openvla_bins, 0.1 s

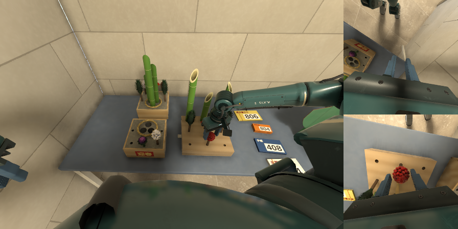R 186 98 601, 0 70 72, -94 25 -25, 52. L -349 138 274, 1 70 72, -93 27 -25, 24. Base. Head -22 46. Camera 638, 0 -70 -72

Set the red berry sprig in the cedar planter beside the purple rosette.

128 130 130 128 128 128 120 128 128 128 128 128 128 56 128 128 128 128 128
